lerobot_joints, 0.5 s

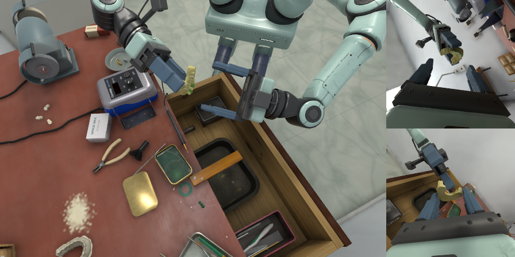R joints 23 35 43 66 26 51 44, 535 -66 960, 37 86 -35, 68 0 73, 57. L joints 20 52 40 66 66 65 -88, 523 2 957, 19 -93 30, 84 0 -54, 81. Torso joints 165. Camera 803 75 1343, -40 -19 -90, -34 94 -4
{"right_j1.pos": 22.9, "right_j2.pos": 35.1, "right_j3.pos": 42.5, "right_j4.pos": 65.6, "right_j5.pos": 25.5, "right_j6.pos": 51.2, "right_j7.pos": 44.3, "right_grip.pos": 61, "left_j1.pos": 19.7, "left_j2.pos": 51.9, "left_j3.pos": 40.2, "left_j4.pos": 65.6, "left_j5.pos": 65.6, "left_j6.pos": 65.4, "left_j7.pos": -88.3, "left_grip.pos": 86, "t1.pos": 165.5}

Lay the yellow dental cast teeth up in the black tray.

{"right_j1.pos": 22.8, "right_j2.pos": 35.1, "right_j3.pos": 42.5, "right_j4.pos": 65.6, "right_j5.pos": 25.5, "right_j6.pos": 51.3, "right_j7.pos": 44.4, "right_grip.pos": 58, "left_j1.pos": 14.6, "left_j2.pos": 53.9, "left_j3.pos": 40.7, "left_j4.pos": 64.0, "left_j5.pos": 65.9, "left_j6.pos": 61.0, "left_j7.pos": -89.1, "left_grip.pos": 86, "t1.pos": 165.5}
